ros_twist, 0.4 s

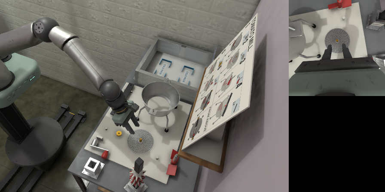R 801 22 102, 50 -4 -87, -8 -100 -1, 34. Base. Camera 966 -423 918, -18 60 -78, 93 37 7

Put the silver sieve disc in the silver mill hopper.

twist: {linear: {x: 0.071, y: -0.008, z: -0.142}, angular: {x: -0.02, y: 0.01, z: 0.00}}
gripper: {position: 0.034}
cmd_vel: {linear: {x: 0.000, y: 0.000}, angular: {z: 0.000}}
